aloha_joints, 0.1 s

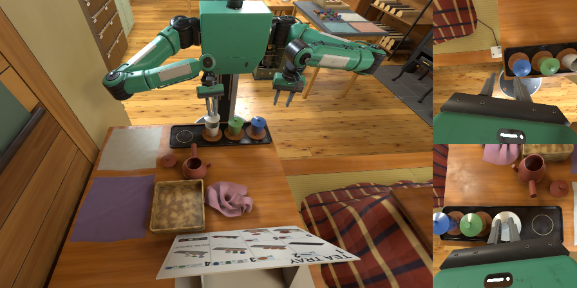R joints 72 42 -76 143 -128 99 -97, 437 -127 150, 49 8 -87, 17 -99 1, 16. L joints 89 43 -76 121 96 -102 64, 468 160 219, -1 0 -100, -26 -97 0, 40. Torso joints 523. Base. Camera 1104 -180 725, -64 7 -76, 9 100 2
[1.552, 0.757, -1.326, 2.119, 1.684, -1.777, 1.110, 0.37, 1.256, 0.740, -1.334, 2.499, -2.228, 1.736, -1.693, 0.15, 0.523, 0.000, 0.000, 0.000]

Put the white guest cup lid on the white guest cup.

[1.552, 0.757, -1.326, 2.119, 1.684, -1.777, 1.110, 0.37, 1.251, 0.742, -1.338, 2.498, -2.236, 1.731, -1.694, 0.08, 0.523, 0.000, 0.000, 0.000]
